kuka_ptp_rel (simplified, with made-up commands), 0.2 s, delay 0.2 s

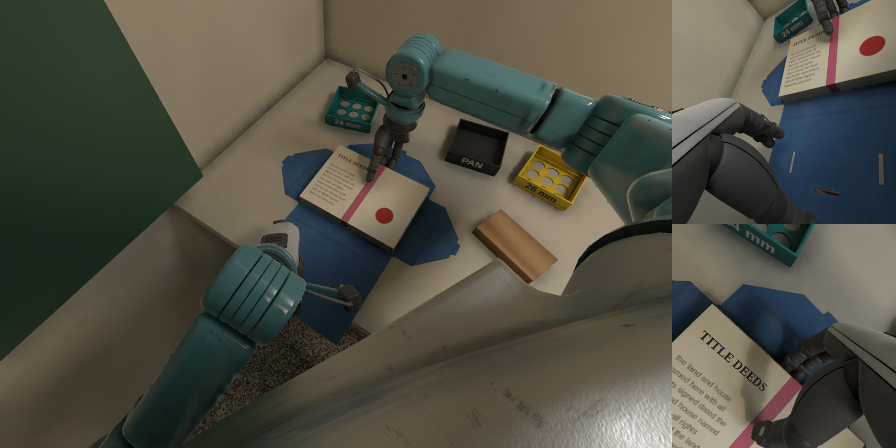R joints 44 53 -45 95 64 -92 92, 446 -306 36, -31 56 -77, 36 -68 -64, 52, tips 15 16 124, 21 82 125, 4 83 124. L joints 26 0 -64 121 -8 -104 43, 322 -66 76, -4 0 -100, -94 35 4, 96, tips 15 12 123, 21 -106 124, 4 -106 125. Torso joints 308. Base. Head -29 60. Camera 126 -32 546, 44 -25 -87, -49 -87 0

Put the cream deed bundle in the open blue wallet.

R: PTP_REL {A1 0.20, A2 -0.30, A3 -1.98, A4 3.18, A5 -6.18, A6 -1.78, A7 3.93}
R: GRIP(73.8)
R: SET_thumb({thumb_x 0.0, thumb_y -3.6, thumb_z 0.1})
R: SET_index({index_x -0.1, index_y 5.0, index_z -0.7})
R: SET_middle({middle_x 0.0, middle_y 3.6, middle_z -0.1})
